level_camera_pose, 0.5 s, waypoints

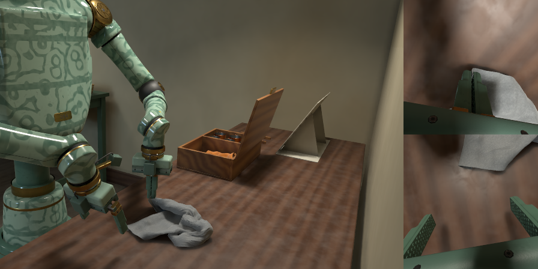R -210 445 746, 18 91 36, 89 1 -45, 110. L -120 470 953, 0 100 -1, 100 0 -10, 2. Base. Camera 516, 2 28 96, 100 -7 0
R448611437518591536589501455110 L470617488500600499600500490002 B500500500

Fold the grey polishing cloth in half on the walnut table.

R447611437518591537589500455110 L471615497499600499596501473001 B500499500
